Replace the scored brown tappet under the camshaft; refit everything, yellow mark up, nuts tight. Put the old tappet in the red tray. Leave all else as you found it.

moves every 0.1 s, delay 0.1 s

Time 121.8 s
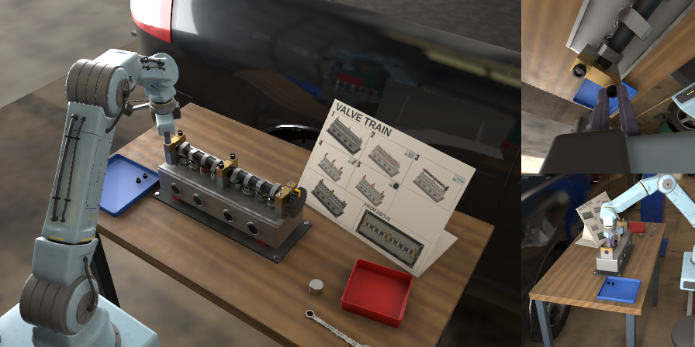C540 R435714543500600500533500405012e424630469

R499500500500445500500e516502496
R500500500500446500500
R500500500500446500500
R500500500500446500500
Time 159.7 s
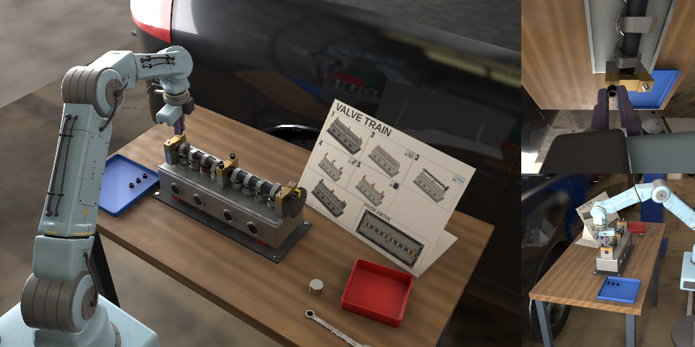C540 R443713553500600500472500404012e417638479

R498500500500443499500
R498500499500443499500
R498500499500444499500
R499500498499444500500
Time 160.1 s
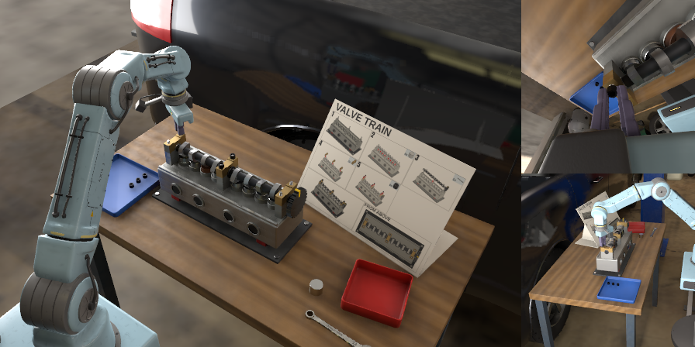C540 R442713553500600500554500416012e423637477

R499500498499445500500
R500500498500445499500
R500500498500445499500
R501500498500445500500
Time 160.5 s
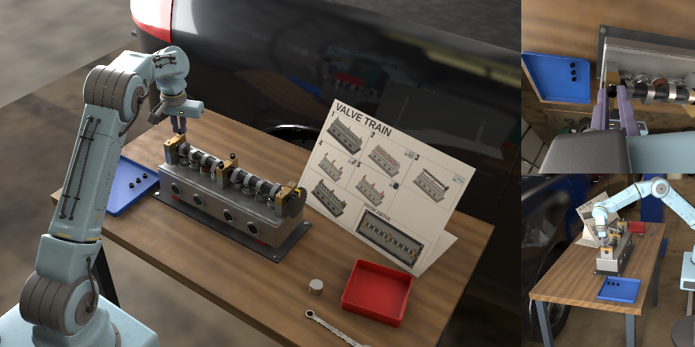C540 R442713551500600500600500495012e430636475

R501500498500446500500
R501500498500446500500
R502500498500446500500e516503496
R502500498500447500500
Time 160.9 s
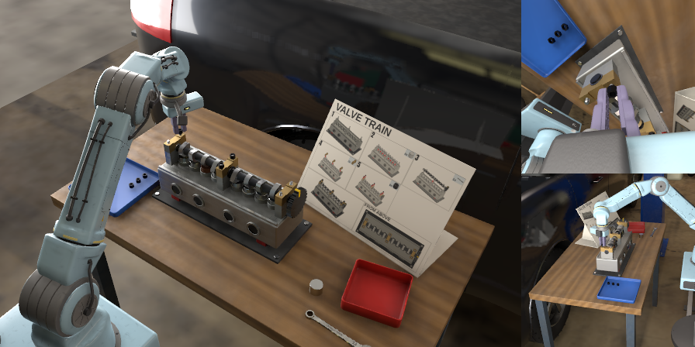C540 R442713550500600500578500562012e434637473

R502499499500454500500
R501495500500475500500
R500493500500492500500
hold
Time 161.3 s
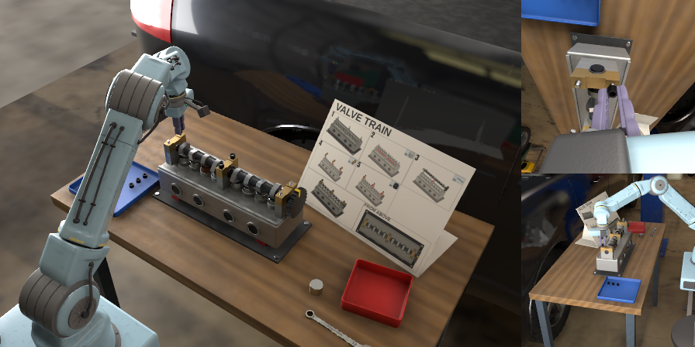C540 R443712550500600500527500596012e439638472

hold
hold
R497489499500511500500
R491481498500522500500
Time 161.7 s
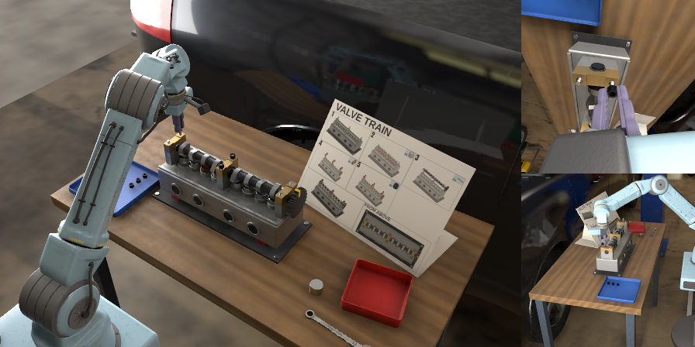C540 R443711550500600500526500597012e439637471

R476493493500530500500e473486497
R463514489500536500500e458484499
R455524487500538500500e456487501
R455528487500539500500e464492501
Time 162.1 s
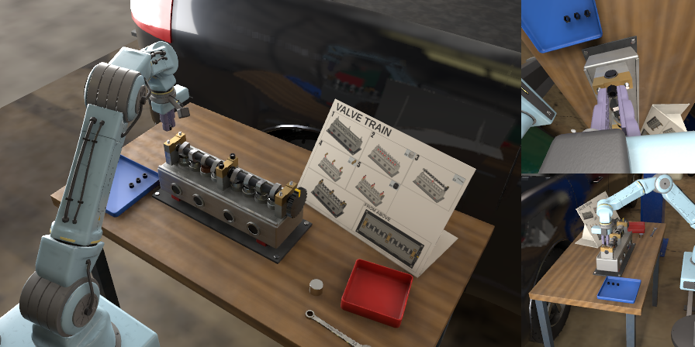C540 R433710547500600500564500577012e427632470

R456531487500539500500
R457534487500538500500
R461537489500539500500
R466542491500542500500
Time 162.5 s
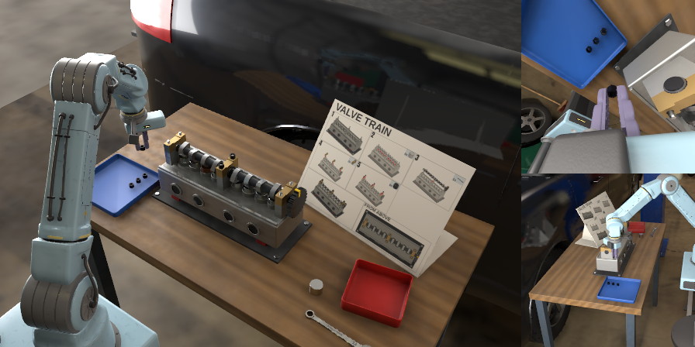C540 R411725541500600500598500522012e410630473

R473547494501542500500
R481549495501541500500
R489547498500536500500
R495542500500530500500
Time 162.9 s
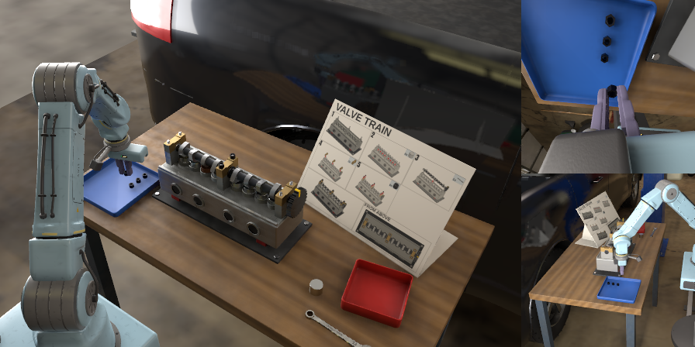C540 R401746538500600500592500461012e400638481

R499530500500517500500
R500519500
R500510500500501500500
hold
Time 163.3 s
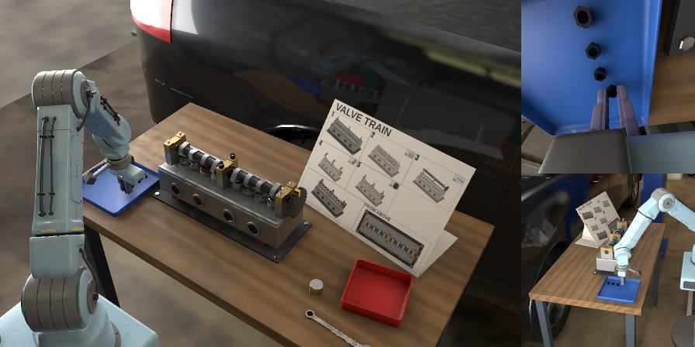C540 R400757538500600500582499443012e398644486

hold
R500502500500500500510
hold
hold
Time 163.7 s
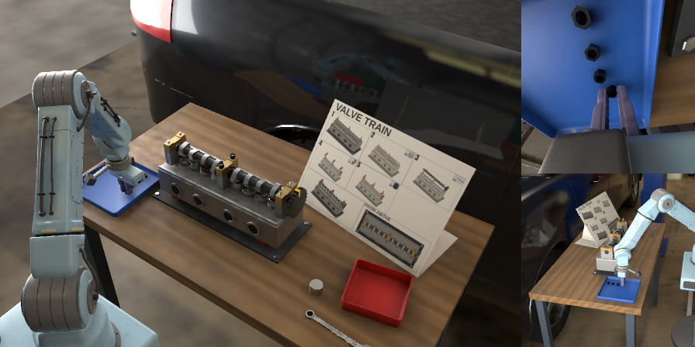C540 R400758539501600500581499442017e398644486

hold
R500499500
R499493500
R499485501500502500500
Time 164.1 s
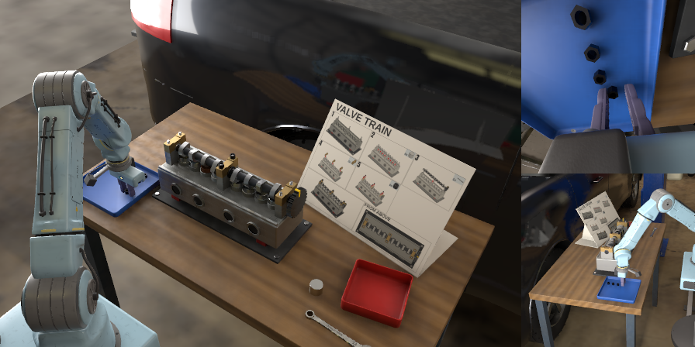C540 R400757539501600500582499442022e398643485

R502471501500517500500
R507459501500533500500
R514454499501543500500
R523455497501547500500
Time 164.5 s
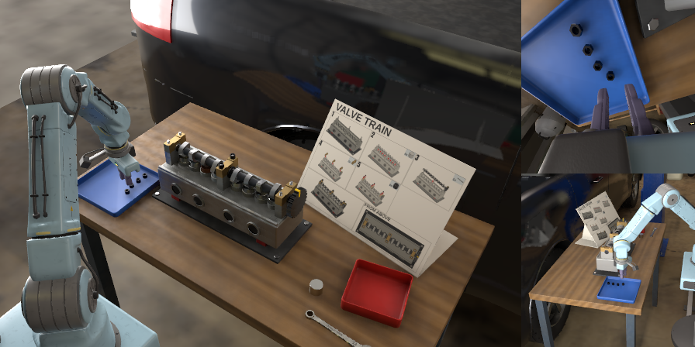C540 R402743539501600500558500418022e395638480

R531460494500548501500
R538465491500548501500
R547470487500549500500
R552474484500548500500
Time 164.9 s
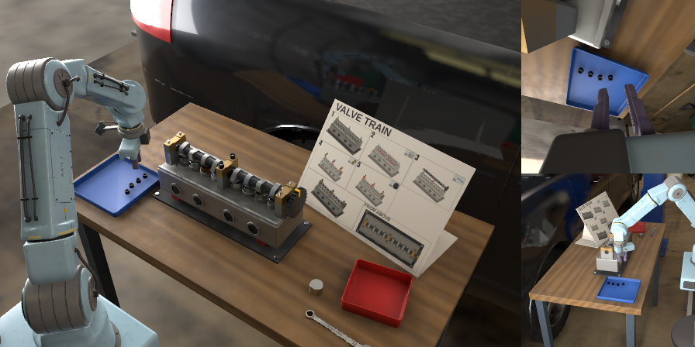C540 R417726536500600500489500401022e395630472

R555477483500548500500
R555478483500548500500
R555478481500548500500
R554478481500547500500
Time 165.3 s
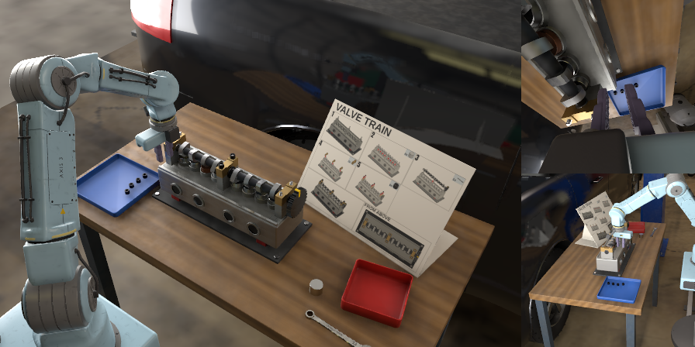C540 R443715527500600500419500441022e400627468

R555478480500547500500
R554478480500548500500
R551481480500548500500
R546485482500547500500e510511513
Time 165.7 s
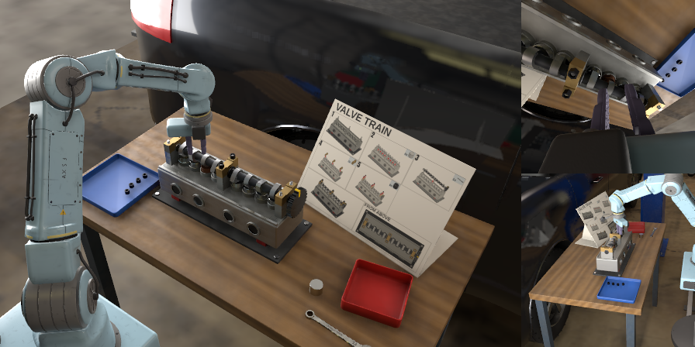C540 R467705518500600500400500510022e406628470

R533501486500543499500e504515517
R517516492500536499500
R506520497500521500500
R502516499500507500500
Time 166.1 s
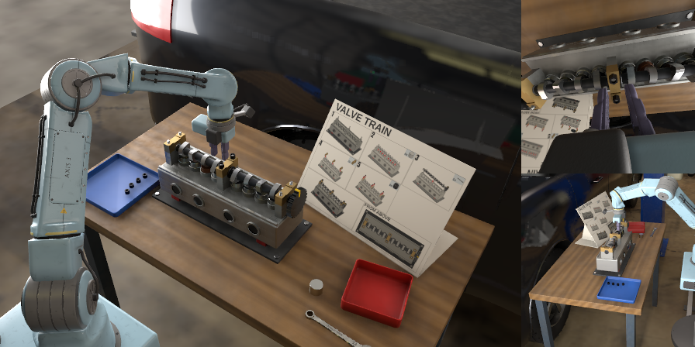C540 R476708514500600500417500556022e408633475

R500508499
hold
hold
hold
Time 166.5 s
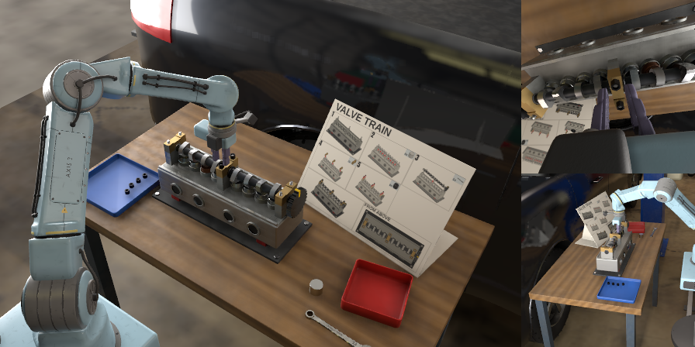C540 R476711514500600500419500558022e407635478

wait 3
R499507501
R499513501
R498510501500499500500
R498503501
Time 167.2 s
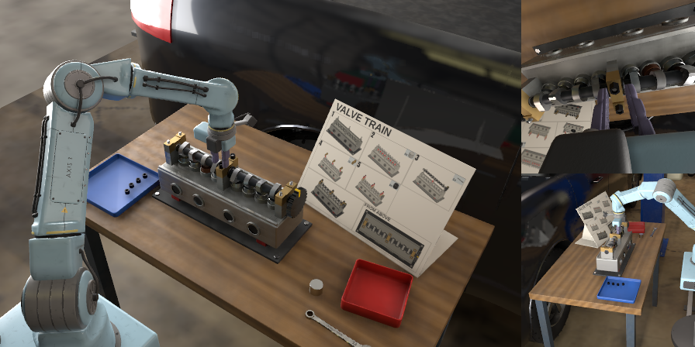C540 R476715514500600500419500558022e407636479

R498500502
hold
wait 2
R500500500500500500478
hold
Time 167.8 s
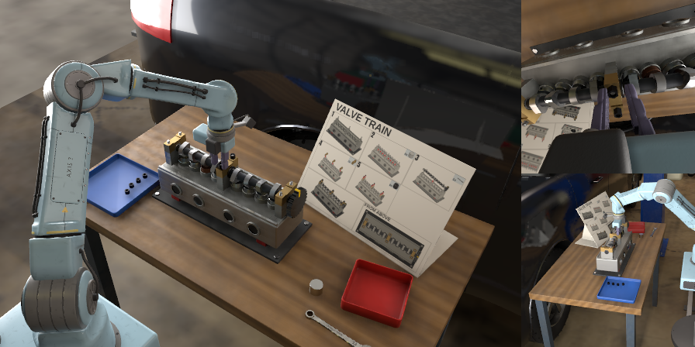C540 R475715514500600500418500558022e407636479

hold
hold
hold
hold
